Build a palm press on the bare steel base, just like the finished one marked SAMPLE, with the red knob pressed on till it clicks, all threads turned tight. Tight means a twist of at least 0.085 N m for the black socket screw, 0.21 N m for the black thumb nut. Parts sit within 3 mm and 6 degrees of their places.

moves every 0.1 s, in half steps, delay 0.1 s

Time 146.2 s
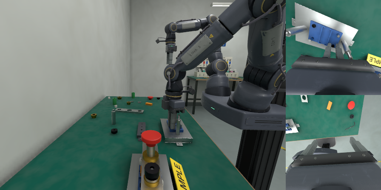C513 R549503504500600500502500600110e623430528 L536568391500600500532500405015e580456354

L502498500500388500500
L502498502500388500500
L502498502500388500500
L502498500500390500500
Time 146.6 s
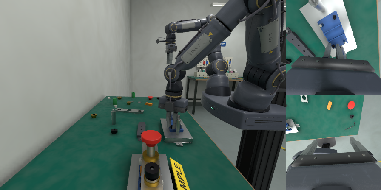C513 R549503504500600500503500600110e623430528 L536568391500600500590500455015e580453360

L502498500500390500500
L502500500500390500500
L502500502500390500500
L502498502500388500500
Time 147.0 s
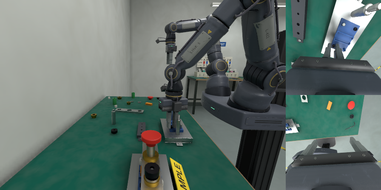C513 R549503504500600500503500600110e623430528 L536568391500600500594500535015e579449366

L502498500500388500500e497490527
L502498500500388500500
L502500500500390500500
L502498500500388500500
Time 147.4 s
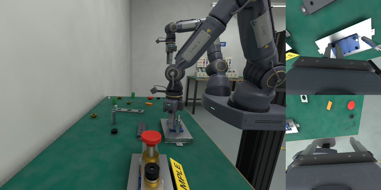C513 R549503504500600500502500600110e623430528 L536568391500600500538500592015e579446372

L502498500500390500500
L502498500500388500500
L502500500500390500500
L500500500500390500500
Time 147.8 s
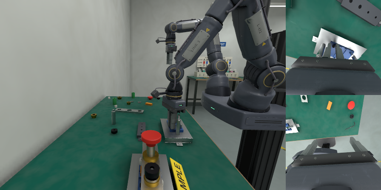C513 R549503504500600500503500600110e623430528 L536568391500600500458500591015e578444380

L500498502500390500500
L502498502500390500500
L502498500500390500500
L502500500500388500500
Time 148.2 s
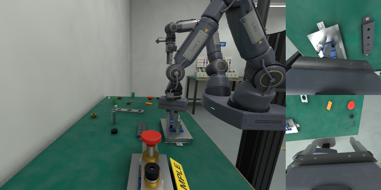C513 R549503504500600500503500600110e623430528 L536568391500600500405500531015e577443389

L502498500500390502500
L502498500500390500500e496502537
L502498500500390500500
L502500500500392500500
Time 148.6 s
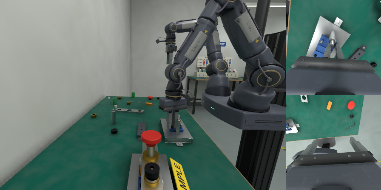C513 R549503504500600500503500600110e623430528 L536568391500600500413500450015e577443398

L502500500500390500500
L502498500500418500500
L502498500498462500500
hold
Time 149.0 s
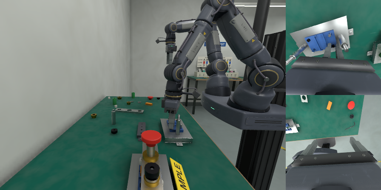C513 R549503504500600500503500600110e623430528 L536568391500600501469501405015e576444407

hold
L500500500500502500485
hold
hold
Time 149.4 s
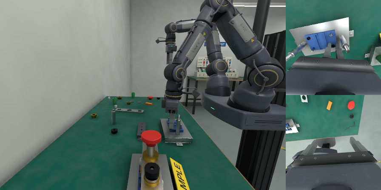C513 R549503504500600500502500600110e623430528 L536568391500600500473500404015e576444408

L502498500
hold
hold
hold
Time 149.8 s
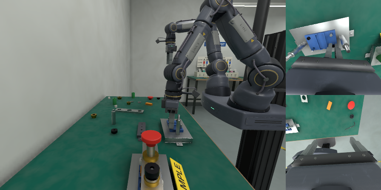C513 R549503504500600500503500600110e623430528 L536568391500600500472500404009e576444408

L502498498500528500500
L502498498500572500500
L502498498502600500500
L502498498502610500500
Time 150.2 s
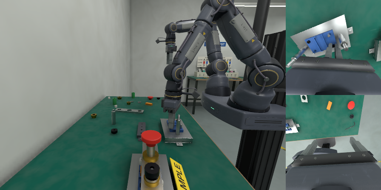C513 R549503504500600500503500600110e623430528 L536568391500600500442500419009e576443403

L502498498500612502500e504496444
L502498498500610502500
L502498498500612500500
L502498498500610500500
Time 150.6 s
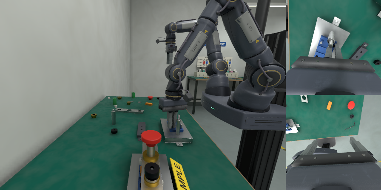C513 R549503504500600500503500600110e623430528 L536568391500600500401500488009e577443392

L502498498500610500500
L502498498500612500500
L500498498500612500500
L500498498500612500500
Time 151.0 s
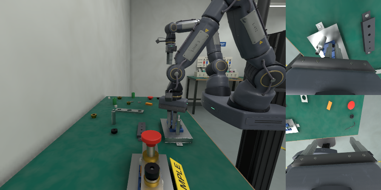C513 R549503504500600500502500600110e623430528 L536568391500600500424500564009e578444384

L500498498500610500500
L500498498500608502500
L500498498500612502500
L500498498500612500500
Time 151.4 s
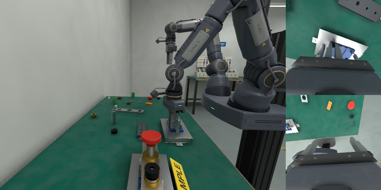C513 R549503504500600500502500600110e623430528 L536568391500600500484500599009e578445378

L500498498500610500500
L500498500500610502500
L500498500500610502500
L500498500500610500500
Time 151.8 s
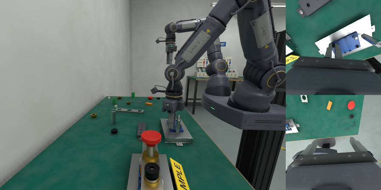C513 R549503504500600500502500600110e623430528 L536568391500600500562500578009e579447370

L500498500500610500500
L500498500500610502500
L500498500500612502500
L500498500500612500500e502522465
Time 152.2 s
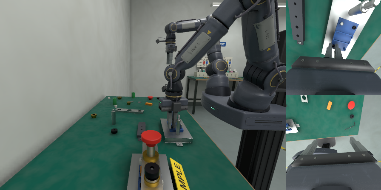C513 R549503504500600500502500600110e623430528 L536568391500600500600500497009e579451362

L500498500500610500500
L502498500500610500500
L502498500500612502500
L502498500500612502500
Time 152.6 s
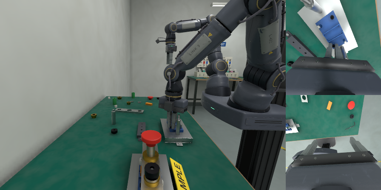C513 R549503504500600500503500600110e623430528 L536568391500600500574500433009e580454357

L502498500500582500500
L502498500500538500500
hold
L502498500500500500500
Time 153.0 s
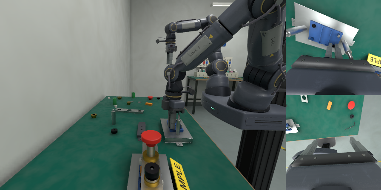C513 R549503504500600500503500600110e623430528 L536568391500600500525500403009e580457353

L502498500500500500510
L502498500500500500506
hold
hold
hold
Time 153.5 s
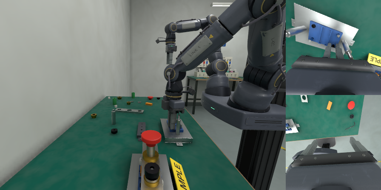C513 R549503504500600500502500600110e623430528 L536568391500600500524500403015e580457353

L502498500500472500500
L502498500500428500500
L502498502500398500500
L502498502500390500500
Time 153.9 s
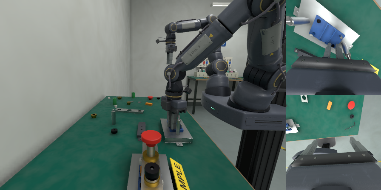C513 R549503504500600500502500600110e623430528 L536568391500600500563500422015e580455356

L502500502500386500500
L502500500500388500500
L502498500500388500500
L500498500500390500500e496488523
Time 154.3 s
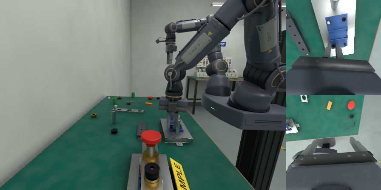C513 R549503504500600500502500600110e623430528 L536568391500600500600500495015e579451363

L502498502500390500500
L502498500500388500500
L502498500500388500500
L500498500500388500500
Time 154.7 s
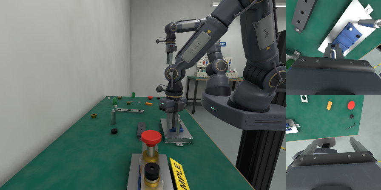C513 R549503504500600500503500600110e623430528 L536568391500600500573500569015e579448368

L502498502500388500500
L502498502500390500500
L502500500500388500500
L502500500500388500500
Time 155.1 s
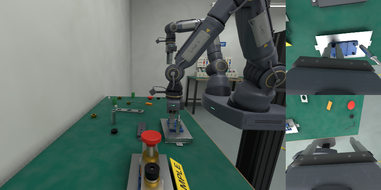C513 R549503504500600500503500600110e623430528 L536568391500600500509500600015e578446374

L502500500500388500500
L502498500500390500500
L500498500500390500500
L502498500500388500500
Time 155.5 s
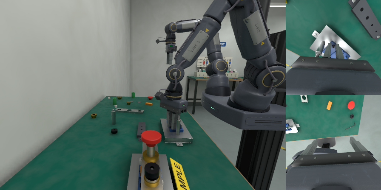C513 R549503504500600500503500600110e623430528 L536568391500600500433500575015e578444382

L502498500500388500500e496496533
L502500500500390500500
L502500500500388500500
L502498500500390500500
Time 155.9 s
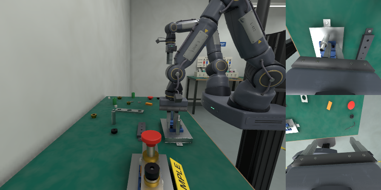C513 R549503504500600500502500600110e623429528 L536569391500600500400500500015e577443390

L502498502500392500500
L500500500500392500500
L502500500498390500500
L502498500498388500500
